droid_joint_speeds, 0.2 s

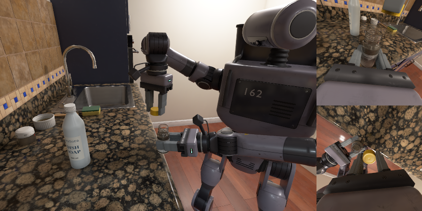R joints -40 124 56 104 117 -93 -138, 404 -312 198, 0 0 -100, -1 -100 0, 38. L joints 83 -6 -104 82 -14 -13 -77, 420 -272 94, 25 -95 -21, -97 -25 -1, 42. Torso joints 380. Camera 825 -37 425, -78 -49 -39, -54 84 3

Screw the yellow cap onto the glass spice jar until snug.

[-0.22, 0.44, 0.17, -0.12, 0.13, 0.15, -0.61, 1.00, 0.00, -0.01, 0.00, -0.01, 0.01, 0.00, 0.00, 0.65, 0.000]
